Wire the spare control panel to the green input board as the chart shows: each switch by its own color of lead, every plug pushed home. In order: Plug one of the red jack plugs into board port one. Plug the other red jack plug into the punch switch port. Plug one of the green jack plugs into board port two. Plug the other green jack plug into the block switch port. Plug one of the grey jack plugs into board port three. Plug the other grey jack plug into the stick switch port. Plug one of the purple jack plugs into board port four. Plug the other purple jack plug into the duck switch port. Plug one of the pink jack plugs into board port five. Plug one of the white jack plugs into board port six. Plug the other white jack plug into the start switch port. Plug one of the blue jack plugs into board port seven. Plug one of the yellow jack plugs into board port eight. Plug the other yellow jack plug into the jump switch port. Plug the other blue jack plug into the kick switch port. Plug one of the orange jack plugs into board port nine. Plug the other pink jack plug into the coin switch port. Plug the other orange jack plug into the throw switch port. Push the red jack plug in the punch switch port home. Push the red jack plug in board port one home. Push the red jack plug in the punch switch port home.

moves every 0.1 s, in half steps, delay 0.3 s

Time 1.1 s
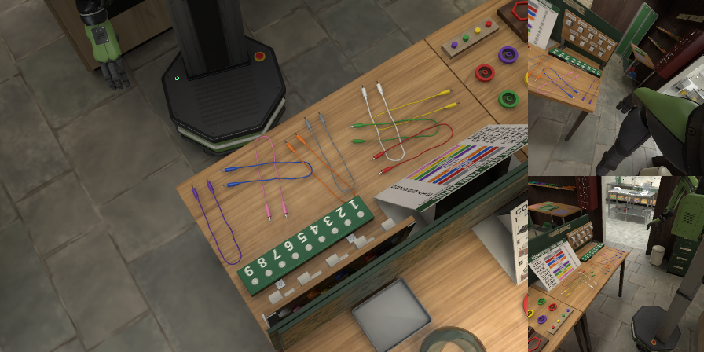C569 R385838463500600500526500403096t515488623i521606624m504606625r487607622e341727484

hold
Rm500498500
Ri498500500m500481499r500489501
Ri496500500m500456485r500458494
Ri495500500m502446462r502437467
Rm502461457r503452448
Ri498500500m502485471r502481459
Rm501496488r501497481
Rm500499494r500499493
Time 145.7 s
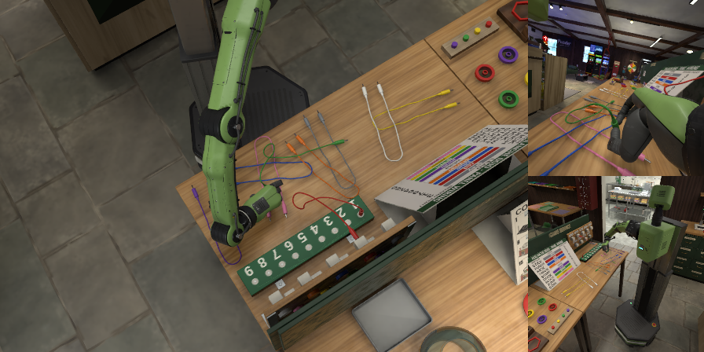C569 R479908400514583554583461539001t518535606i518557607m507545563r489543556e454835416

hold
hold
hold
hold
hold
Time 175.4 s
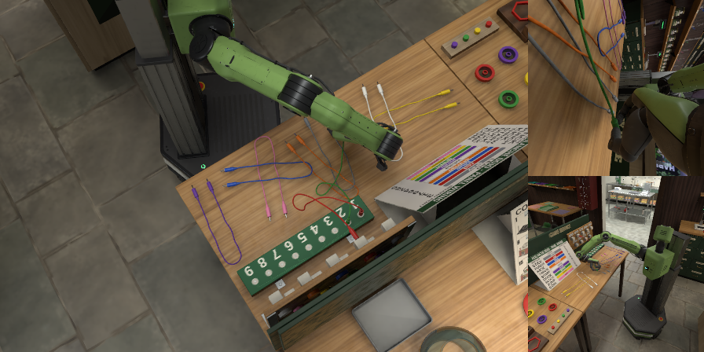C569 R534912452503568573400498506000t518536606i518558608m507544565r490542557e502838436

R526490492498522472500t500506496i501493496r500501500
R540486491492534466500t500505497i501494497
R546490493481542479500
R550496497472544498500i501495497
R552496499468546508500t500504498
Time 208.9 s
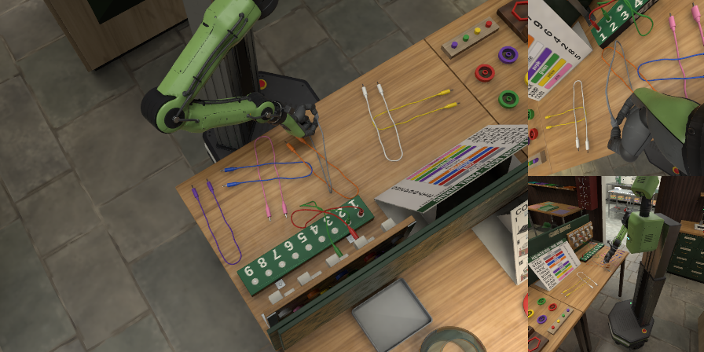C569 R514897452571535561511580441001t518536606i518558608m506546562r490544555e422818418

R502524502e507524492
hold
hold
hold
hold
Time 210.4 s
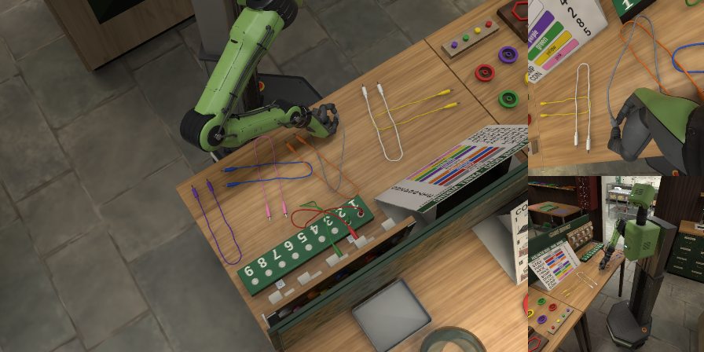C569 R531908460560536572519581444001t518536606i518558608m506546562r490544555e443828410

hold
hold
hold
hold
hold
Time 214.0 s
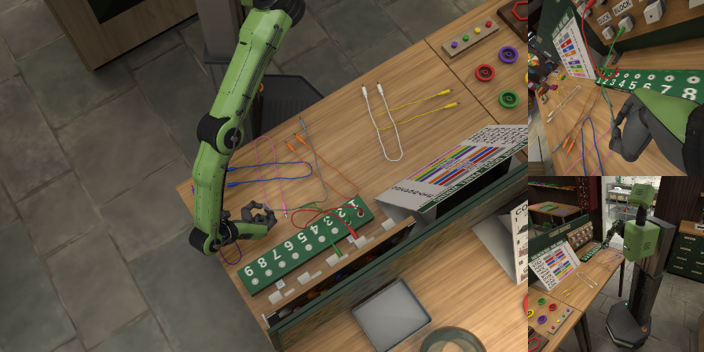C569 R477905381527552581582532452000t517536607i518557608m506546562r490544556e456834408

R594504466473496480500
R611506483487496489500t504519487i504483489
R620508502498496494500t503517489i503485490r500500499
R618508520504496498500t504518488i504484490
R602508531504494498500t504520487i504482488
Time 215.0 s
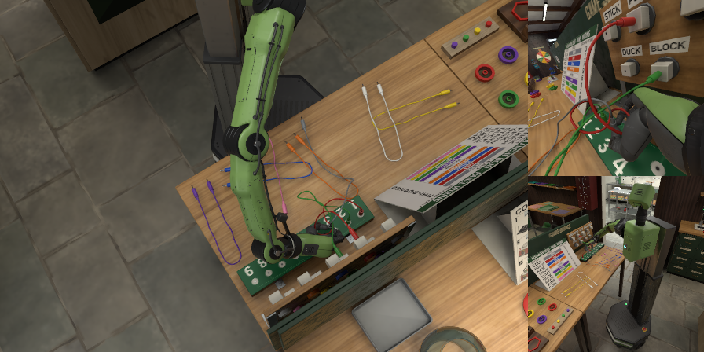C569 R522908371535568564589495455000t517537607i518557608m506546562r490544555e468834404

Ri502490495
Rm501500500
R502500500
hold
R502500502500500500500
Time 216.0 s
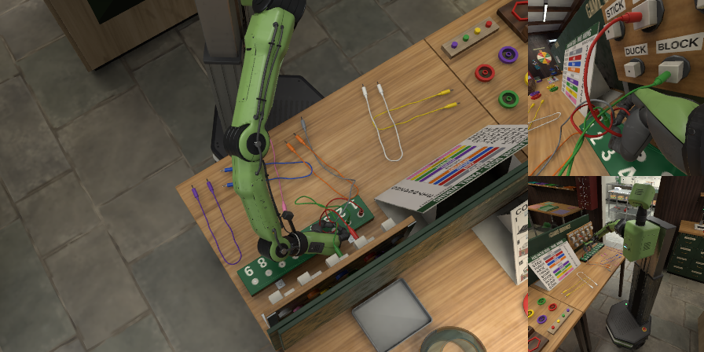C569 R524908372536568564589495455000t517537607i519557609m507546562r490544555e469834404

hold
hold
hold
hold
hold
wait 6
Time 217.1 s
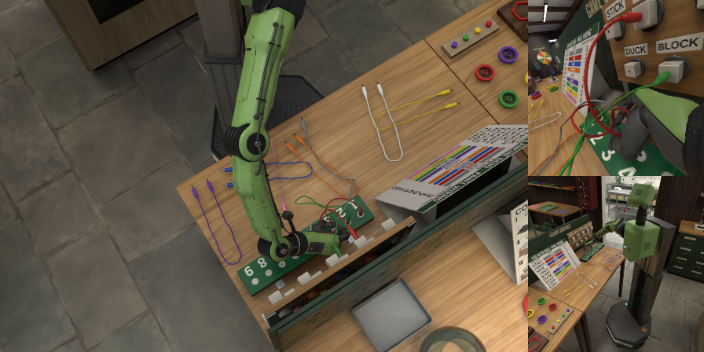C569 R524908372536568564589495455000t518537606i519557609m507546562r490544555e469834404

hold
hold
hold
hold
hold
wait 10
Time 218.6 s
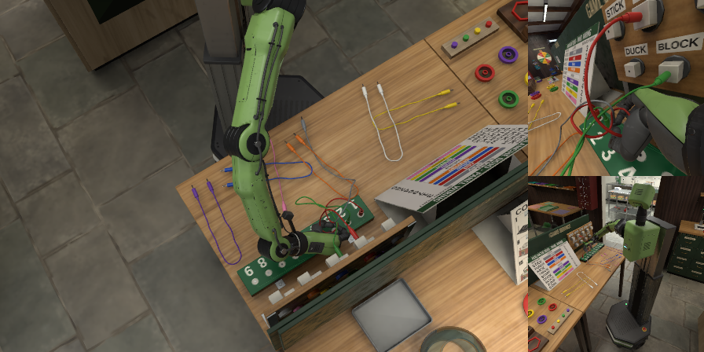C569 R524908372536568564589495455000t518537606i519557609m507546562r490544555e469834404

hold
hold
hold
hold
hold
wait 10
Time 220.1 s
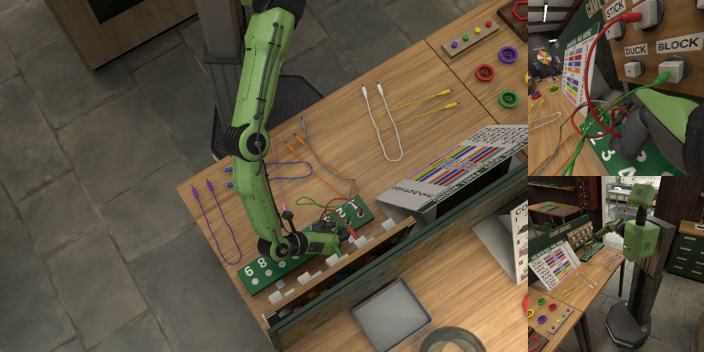C569 R524908372536568564589495455000t518537606i519557609m507546562r490544555e469834404

hold
hold
hold
hold
hold
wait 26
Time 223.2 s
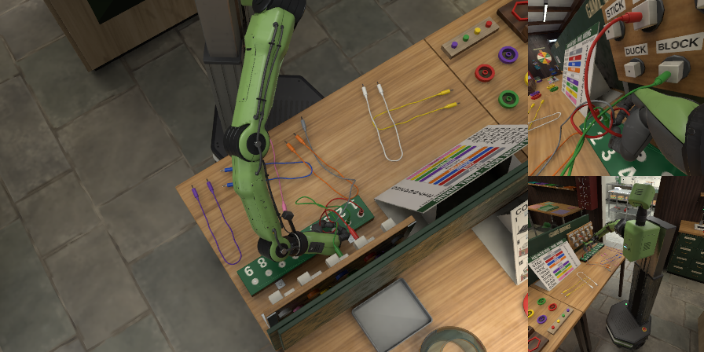C569 R524908372536568564589495455000t518537606i519557609m507546562r490544555e469834404

hold
hold
hold
hold
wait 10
Rt500507497i501493496r500500501
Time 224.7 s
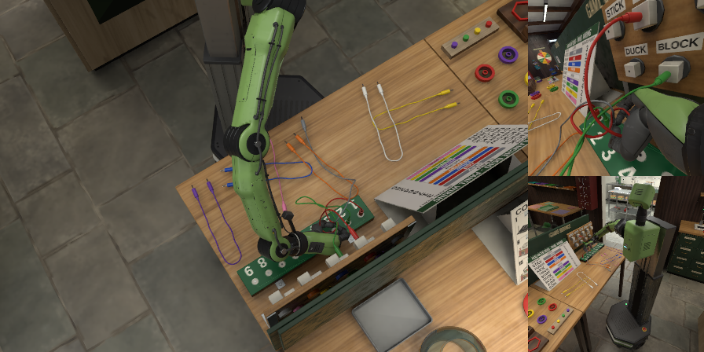C569 R524908372536568564589495455000t518537606i519557609m507546562r490544555e469834404

Rt501509495i502491495m499499501
Rt501511494i502489494
Rt502513492i503487492
Rt502516490i503485490
Rt503518488i504483488
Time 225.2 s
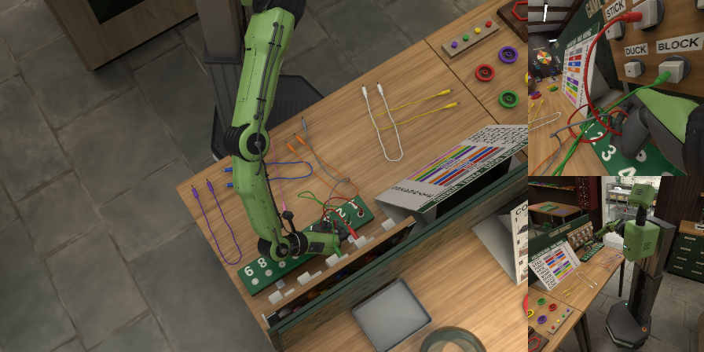C569 R524908372536568564589495455000t518542604i519552606m506545562r490544556e469834404

hold
hold
hold
Rt503518487
hold
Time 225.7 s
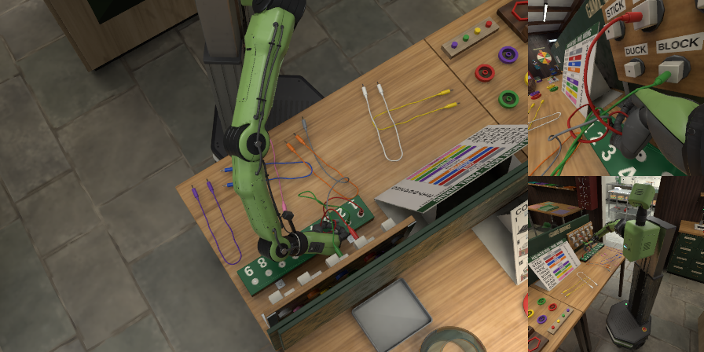C569 R524908372536568564589495455000t518543605i519552607m506545563r490544556e469834404

Ri504482487
hold
hold
Rt503519487
hold
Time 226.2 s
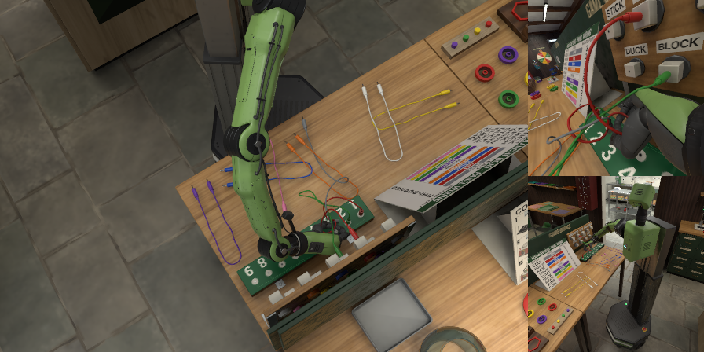C569 R524908372536568564589495455000t518543605i519552607m506545563r490544556e469834404

hold
Ri504482486
hold
hold
hold
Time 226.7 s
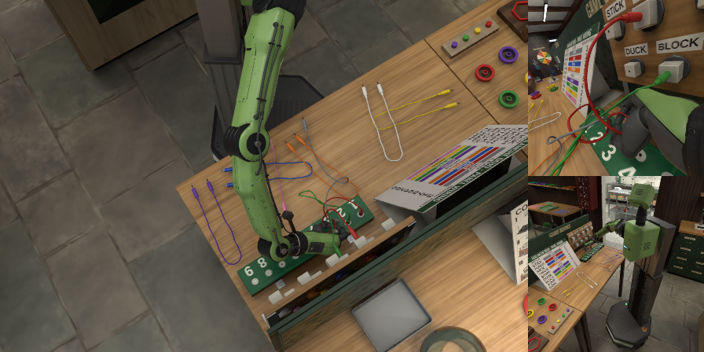C569 R524908372536568564589495455000t518543606i519552608m506545563r490544556e469834404

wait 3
Rt503516489i504485488m500500501r500499501
R500500500t501504496i501497495m500500504r500498504
R500502500t500491501i499509499m500499508r500498507
R500504500498500500500t500486501i499513500m500499509
R502506504r500499505
R505508508i499505501m500500503r500499504
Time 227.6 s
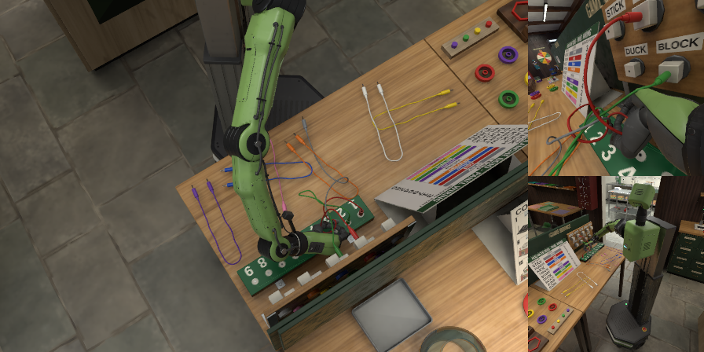C569 R524908372536568564589495455000t518543604i519553607m506545565r490542559e469834404

R507508512m500500502
R507506512
hold
hold
hold
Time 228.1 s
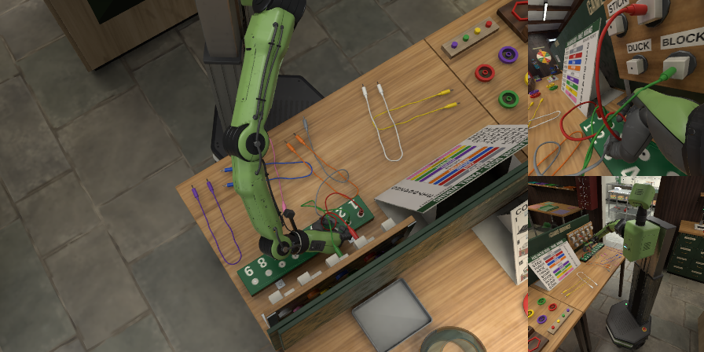C569 R525910374536568564589495455010t518529606i518565608m506543574r490540566e468834404

hold
hold
hold
hold
hold
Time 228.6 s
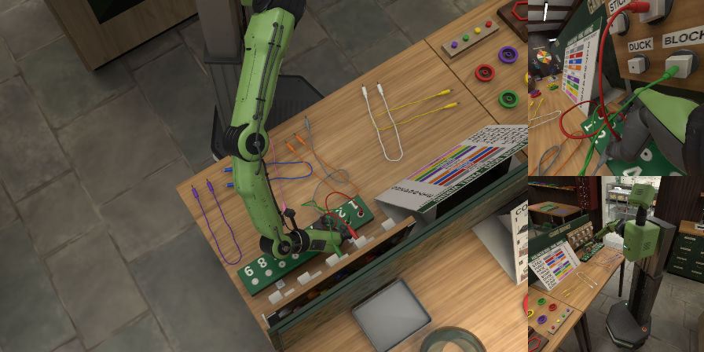C569 R526910374536568564589495455010t518529606i518565608m506543574r490540566e468834404

hold
hold
hold
hold
hold
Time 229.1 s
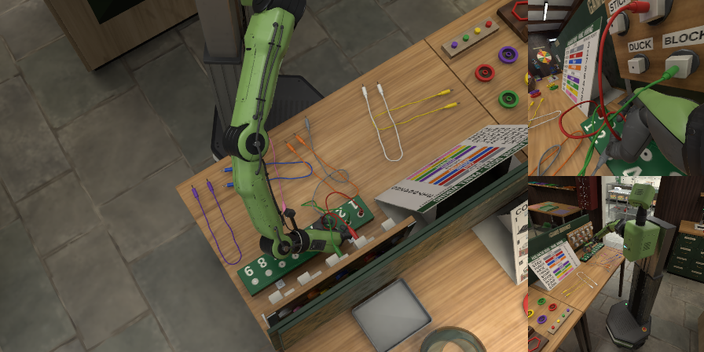C569 R526910374536568564589495455010t518529606i518565608m506543574r490540566e468834404

hold
hold
hold
R492498495
R481496485500502500500
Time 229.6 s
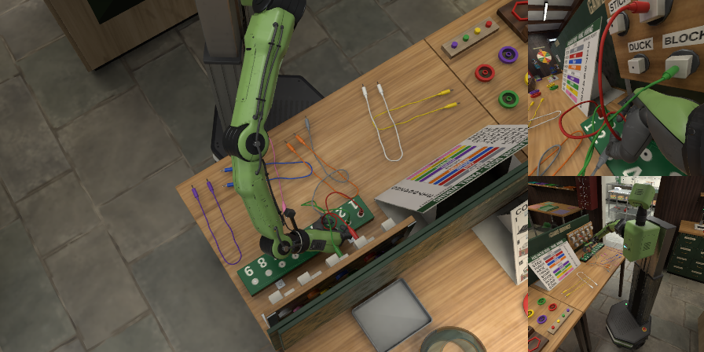C569 R526910374536568564589495455010t518529606i518565608m506543574r490540566e468834404

R473494480498504500500
R466496476496504500500
R460496475496504502500
R452496473496506502500
R444496472494506502500
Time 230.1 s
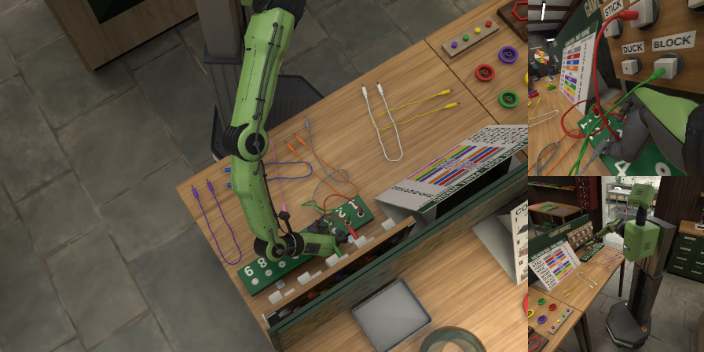C569 R521909371537569562589495454010t518529606i518565608m506543574r490540566e468835404

R438494472494508502500
R434490474494506502500
R433488480494506502500
R439488486496504502500
R449490491496504502500
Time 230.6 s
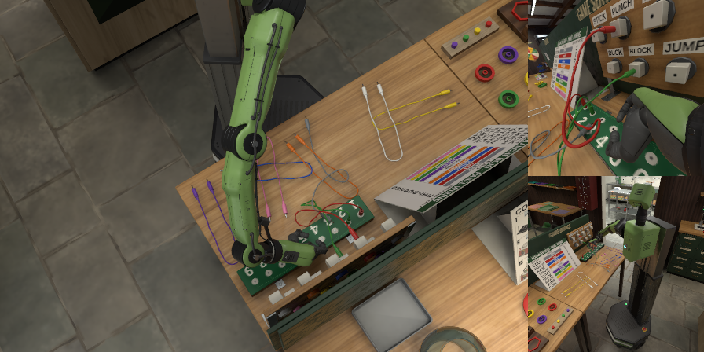C569 R507908363539573557586494449010t518529606i518565608m506543574r490540566e467837405

R472494496498502502500
R492496499
R500498500
hold
R498500498500500502500
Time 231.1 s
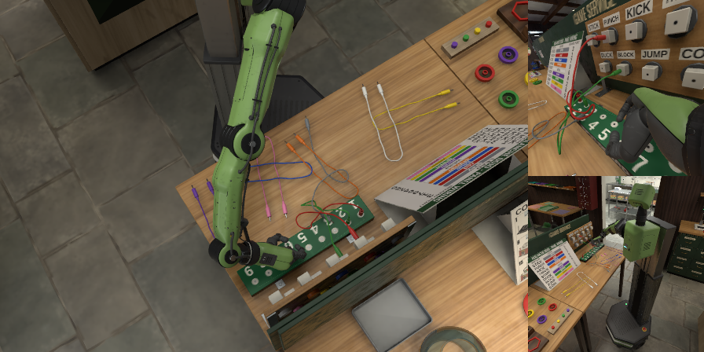C569 R494906360539575553584494446010t518529606i518565608m506543574r490540566e466839407

R491500481499504518500t500503499i500497499m500500499r500500499
R482500463496508534500t499500500i499500500m500501500
R465504456495512542500t500502500i500498500m500500499
R453508459493514541500t500500501i500500501m500500501r500500501
R466506474494510524500
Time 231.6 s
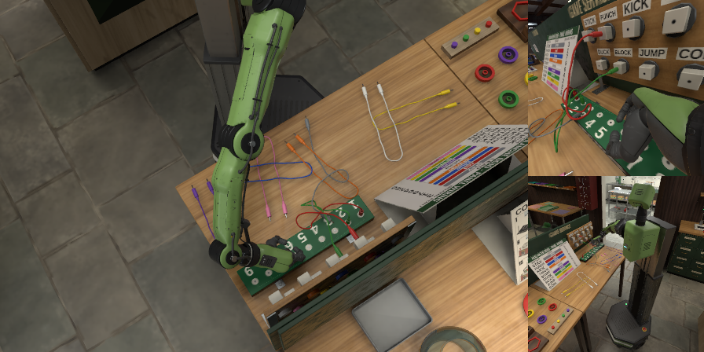C569 R492906356531580551583504444008t518530606i518564607m506544574r490540566e465834405

R487502489497504508500
hold
hold
hold
R500494502e500494500
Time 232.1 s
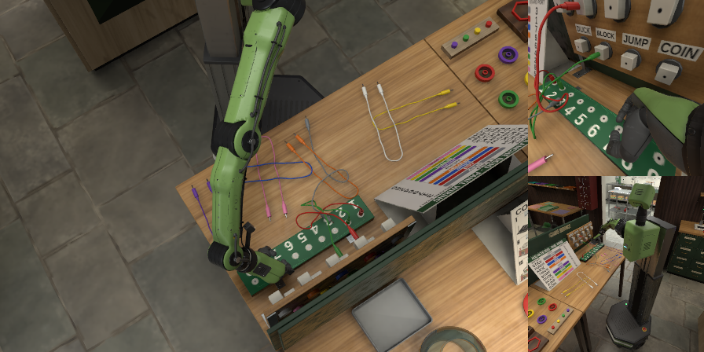C569 R485907350518587546576517437008t517530607i518564608m506543574r490540567e464828403

R500484502e500482500
R500470502e500470500
R500460502e500460500
R500450502e502454500
R500442502e502452498
R500444502e502452498
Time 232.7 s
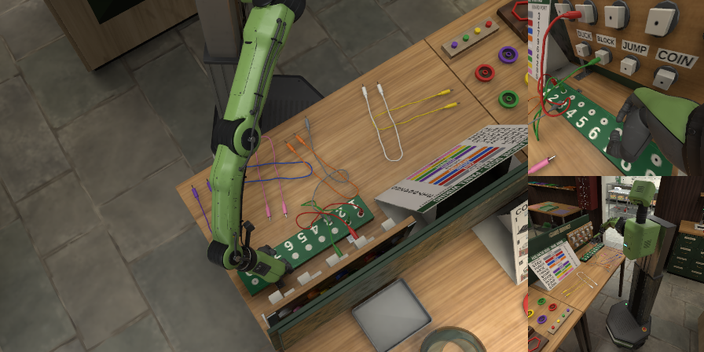C569 R485903350518587546576517438008t517530607i518564608m506543574r490540567e464825403

R500450502e502454500
R500454502e500454500
R500452502e500454500
R500452504e500454500
R500454504e500454500
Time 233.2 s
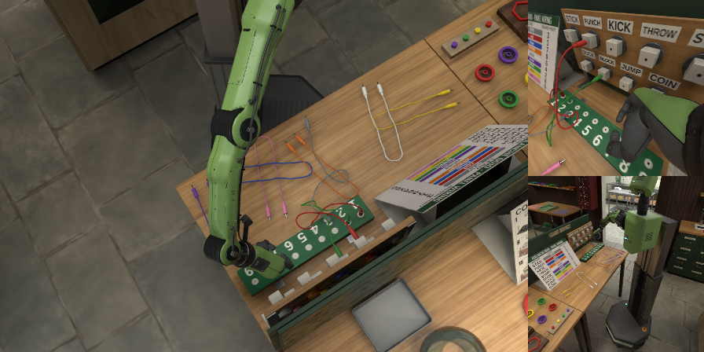C569 R485889350518586547577517438008t517530607i518564608m506543574r490540567e464812403

R500454502e500454500
R500454502e500454500
R500452502e502454500
R500452504e500454500
R500454502e500454500
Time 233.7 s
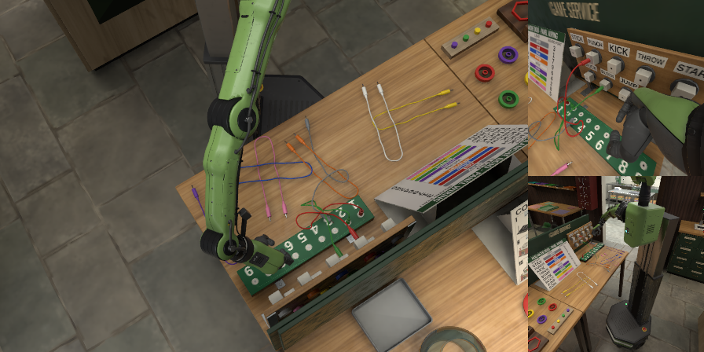C569 R485875350518586547577517438008t517530607i518564608m506543574r490540567e464797403

R502458502e500456500
R502464502e498456500
R500476502e498470500
R498488502e500486500
hold
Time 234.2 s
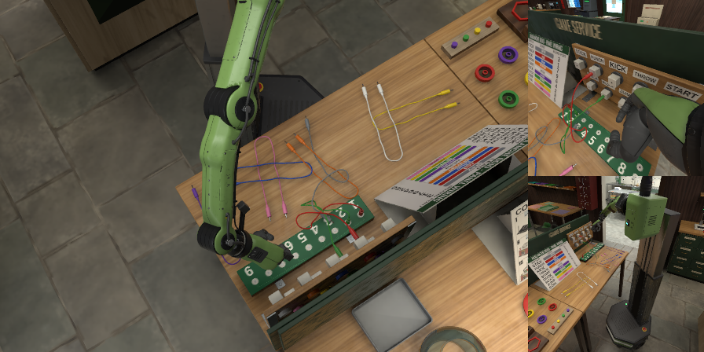C569 R485865350518587547576517438008t517530607i518564608m506543574r490540567e464787403

hold
hold
R502498500
hold
B498500493
B495500479
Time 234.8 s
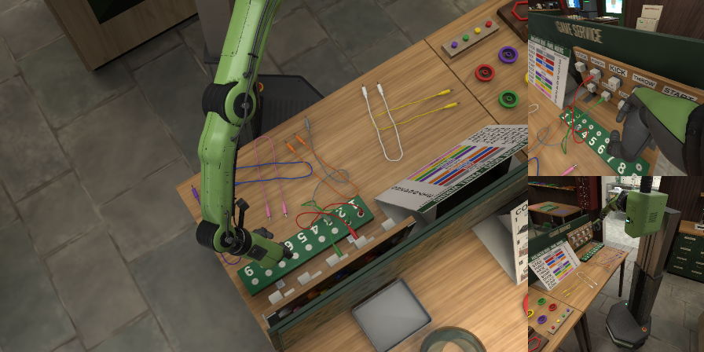C569 R485863350518587546576517438008t517530607i518564608m506543574r490540567e464783403

R496500500 B491500462
R490500501 B488501447
B486501436
R492498503 B484501432
B484501433
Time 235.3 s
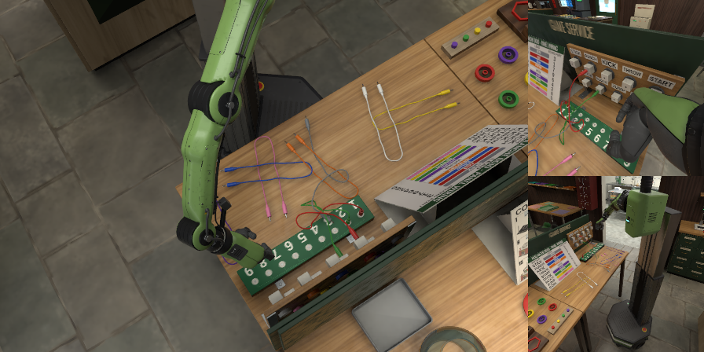C569 R470863350521587545571517432008t517530607i518564608m506543574r490540567e455783404

B485501437
B488501447
B491500461
R506500498 B495500478
hold
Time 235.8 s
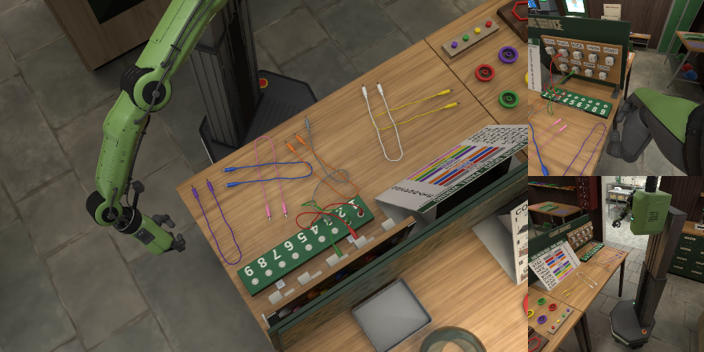C569 R419863359532587538553517417008t517530607i518564608m506543574r490540567e419783414

R510500497
hold
R500498500
hold
hold
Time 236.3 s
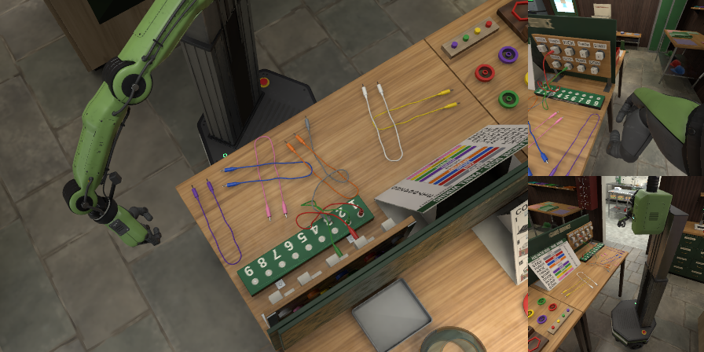C569 R409863362534587536548517414008t517530607i518564608m506543574r490540567e408783419

hold
R502500500
hold
hold
R510550505500516502500
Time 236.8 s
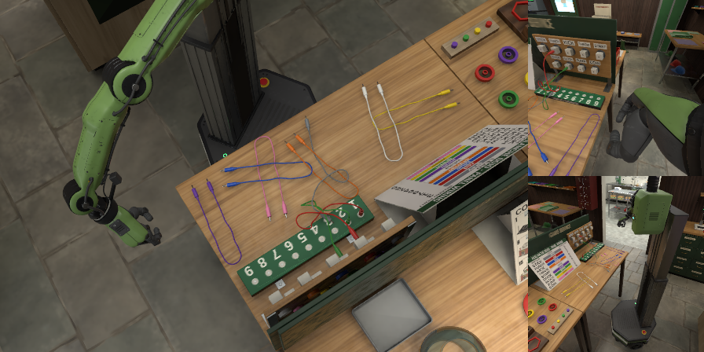C569 R409862362534587536548517414008t517530607i518564608m506543574r490540567e409783419

R523598511500534504500
R535614518500540504500
R541606521500540504500
R550596527500538504500
R560588532500538504500
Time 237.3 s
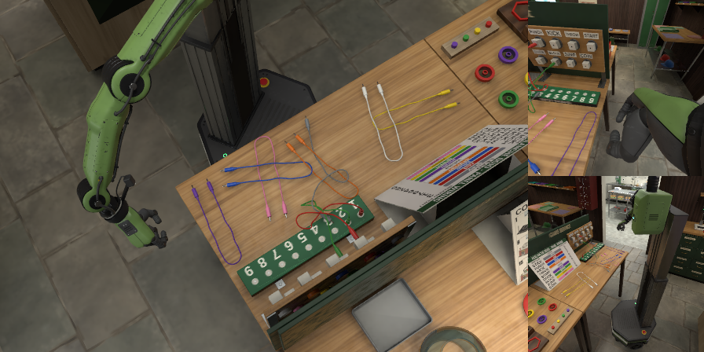C569 R412876363538587531534518408008t517530607i518564608m506543574r490540567e407786421

R569576538502536504500
R577564543502536504500
R583554549502534502500
R590542554502532500500
R596532560504532500500
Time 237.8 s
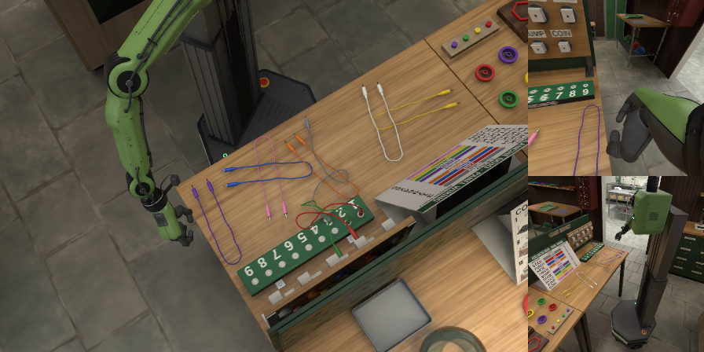C569 R431901372544588517497520402008t517530607i518564608m506543574r490540567e404796431

R600522566504534500500
R601514568506534498500
R601506570506534498500
R599502574508534499500
R597500576510536501500
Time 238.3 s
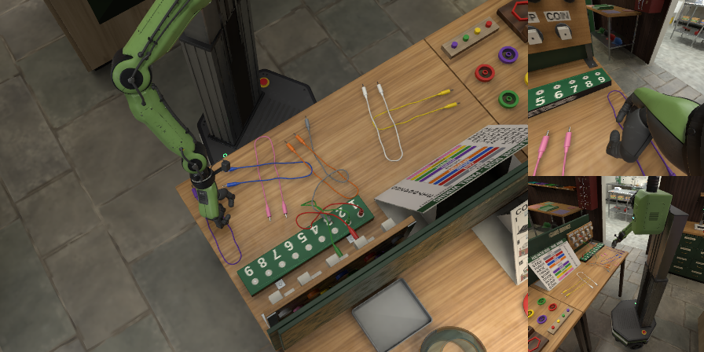C569 R454909386549587506470523408008t517530607i518564608m506543574r490540567e404804438

R593498578514538503500
R591498580518538505500
R588504585523536509500
R584508589529534512500
R576512595533534518500
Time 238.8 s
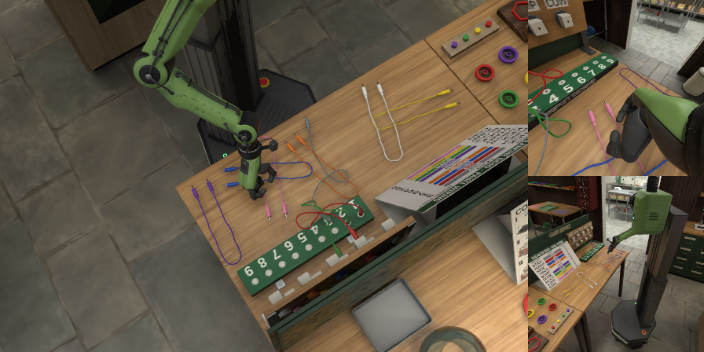C569 R483909406548587498438532428008t517530607i518564608m506543574r490540567e416825455

R571516602537530522500
R563518606540526527500
R555518609542522531500
R547514607542516535500
R539508604540510535500
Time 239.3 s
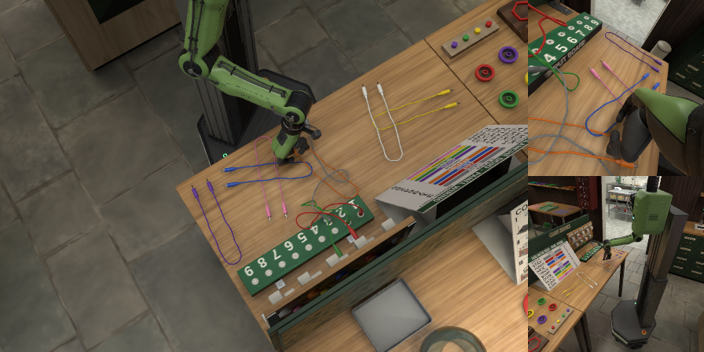C569 R501911429537592510418538457008t517530607i518564608m506543574r490540567e437839467

R532500586534506530500
R522496567526504524500
R510496537515502513500
R503498516
R500500502
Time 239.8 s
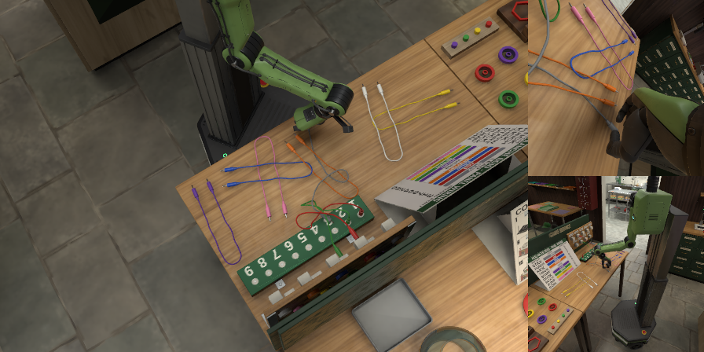C569 R511913456513591539405523479008t517530607i518564608m506543574r490540567e465843475

R500500500500500500500
hold
hold
hold
hold
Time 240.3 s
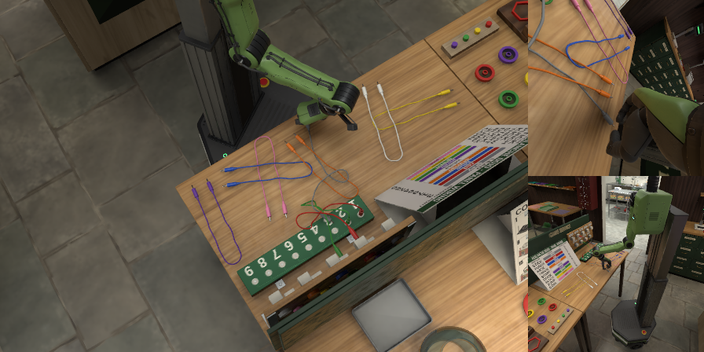C569 R512913459510590543404520480008t517530607i518564608m506543574r490540567e470843476

R498502500
hold
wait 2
R492518495507498514500
R485532491514496527500
R491528491516498533500
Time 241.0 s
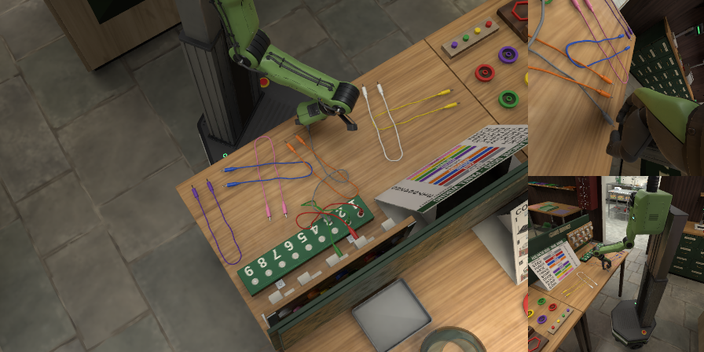C569 R512913459510590543404520480008t517530607i518564608m506543574r490540567e469843476

R497518492516500531500
R498504496514500531500
R494496500514502527500
R488496501507502518500
R486502501
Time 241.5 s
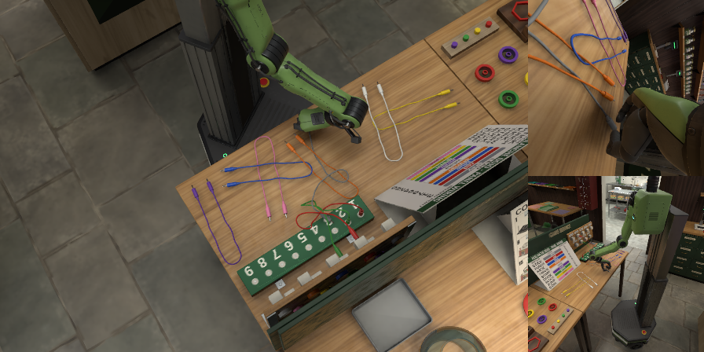C569 R509918458491584553402502480008t517530607i518564608m506543574r490540567e483840468

R490512501496500496500
R496520500491500487500
R498522502489500485500
R498522502491500485500
R500514502493500490500
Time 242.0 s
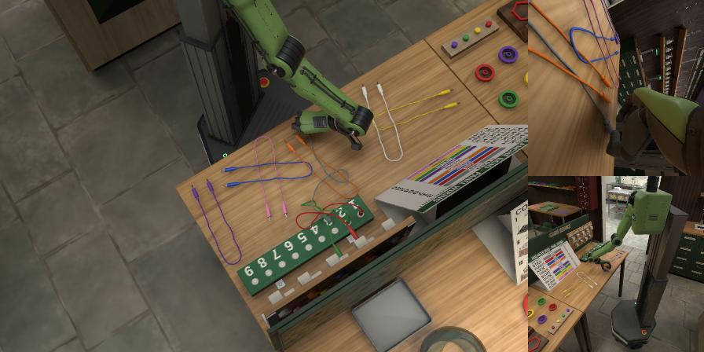C569 R507919458482580557402492481008t517530607i518564608m506543574r490540567e489837465

R500508500
Rt500499500
hold
Rt501499501
hold
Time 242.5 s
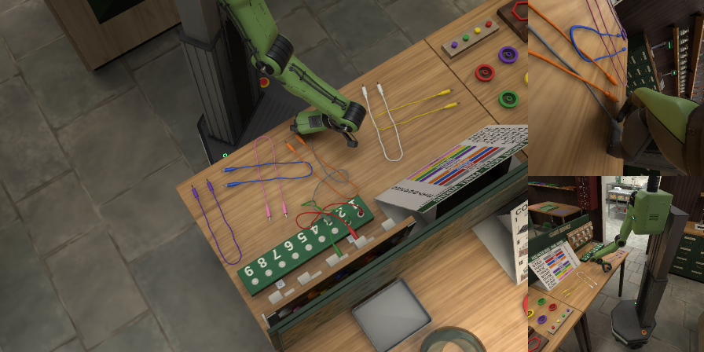C569 R507922458490585552402499482008t517530606i518564607m506543574r490540567e485839467

hold
Rt500504501i500496501
hold
Rt501504500
Ri501495500
Rt501502500
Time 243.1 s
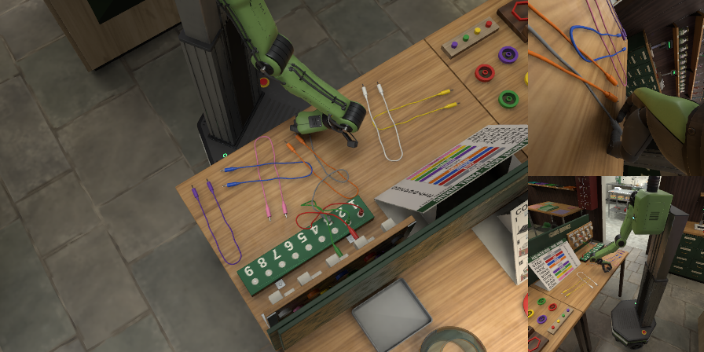C569 R507922458490585552402499482006t517532606i518563607m506543574r490540567e485839467

Rt500499500
Rt500496501i500496501
hold
R504504502
Ri501496501
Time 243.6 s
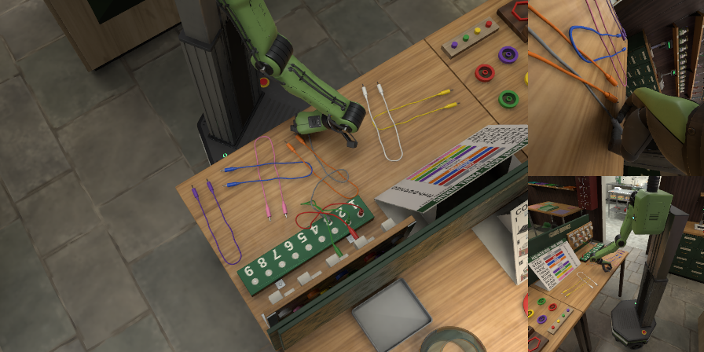C569 R506923458490585552402499482002t517535606i518560607m506543574r490540567e484839467

R504504502t501499500i501496501
Ri500496501
R504498502i500496501
R504486502t501501500i499500500
R502482502504498506500t501509496i501494495m500500498r500500498
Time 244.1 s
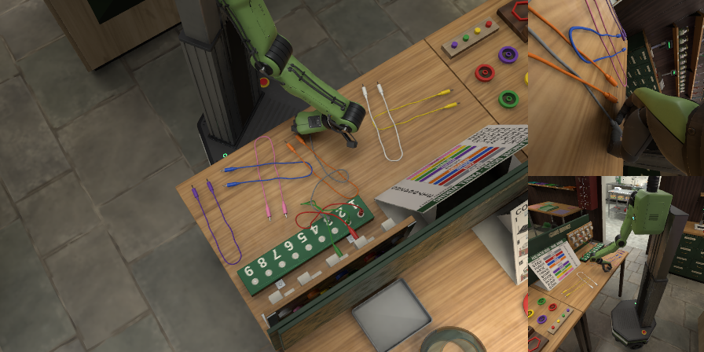C569 R506922458490585552402499482004t517531606i519557607m506544574r490540567e484839467

R502484502511498513500t501515492i502488491m500500497r500500497
R502490500511498515500t501510495i502492495m500500497
Rt500508496m500500497r500500497
Rm500500497r500500497
Rm500500497r500500497
